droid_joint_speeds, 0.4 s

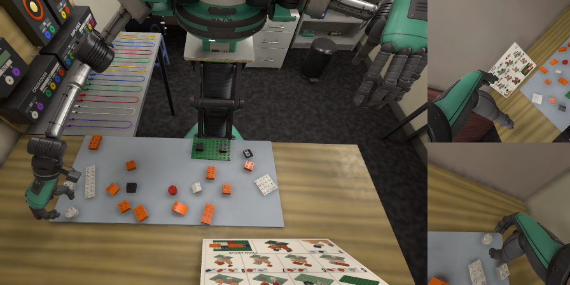R joints 47 43 -39 55 35 -53 36, 619 -480 83, 0 0 -100, 87 -50 0, 43, tips 15 17 124, 23 76 125, 7 76 125, -10 40 66, -21 40 59. L joints 80 61 -37 109 79 -99 25, 458 261 486, 0 0 -100, -97 25 0, 96, tips 15 12 123, 21 -106 124, 4 -106 125, -13 -107 122, -28 -104 102. Torso joints 346. Base. Camera 773 -18 739, -53 1 -85, -3 100 3

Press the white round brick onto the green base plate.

[0.03, -0.05, 0.00, -0.11, 0.00, 0.05, -0.05, 0.54, 0.000, 0.000, 0.000, 0.000, 0.000, 0.000, 0.000, 0.000, 0.000, 0.000, 0.000, 0.000, 0.000, 0.000, 0.000, 0.00, 0.00, 0.00, 0.00, 0.00, 0.00, 0.00, 0.00, 0.000, 0.000, 0.000, 0.000, 0.000, 0.000, 0.000, 0.000, 0.000, 0.000, 0.000, 0.000, 0.000, 0.000, 0.000, 0.000, 0.000, 0.000, 0.000]
